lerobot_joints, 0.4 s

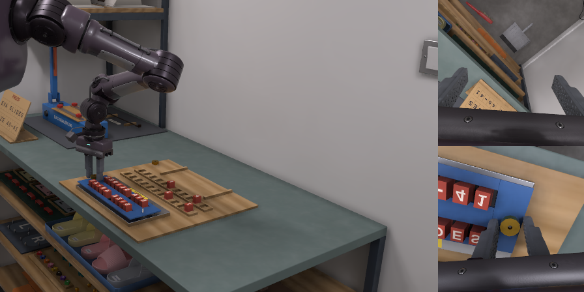R joints 34 64 -71 117 -69 -34 156, 304 -245 46, 0 0 -100, 41 91 0, 31. L joints -28 130 31 111 -72 30 136, 443 320 364, 0 0 -100, 0 100 0, 110. Torso joints 884. Base. Camera -1256 -801 683, 95 10 -31, 13 -99 5
{"right_j1.pos": 33.9, "right_j2.pos": 63.8, "right_j3.pos": -70.8, "right_j4.pos": 116.6, "right_j5.pos": -68.5, "right_j6.pos": -34.1, "right_j7.pos": 155.9, "right_grip.pos": 29, "left_j1.pos": -28.0, "left_j2.pos": 130.1, "left_j3.pos": 30.5, "left_j4.pos": 111.4, "left_j5.pos": -72.1, "left_j6.pos": 30.3, "left_j7.pos": 136.5, "left_grip.pos": 100, "t1.pos": 884.3, "forward.pos": 0.0, "left.pos": 0.0, "turn_left.pos": 0.0}

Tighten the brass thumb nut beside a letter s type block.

{"right_j1.pos": 35.9, "right_j2.pos": 64.0, "right_j3.pos": -73.1, "right_j4.pos": 116.8, "right_j5.pos": -68.2, "right_j6.pos": -33.5, "right_j7.pos": 123.1, "right_grip.pos": 29, "left_j1.pos": -28.0, "left_j2.pos": 130.0, "left_j3.pos": 30.5, "left_j4.pos": 111.4, "left_j5.pos": -72.1, "left_j6.pos": 30.3, "left_j7.pos": 136.5, "left_grip.pos": 100, "t1.pos": 884.3, "forward.pos": -0.1, "left.pos": 0.1, "turn_left.pos": 0.0}
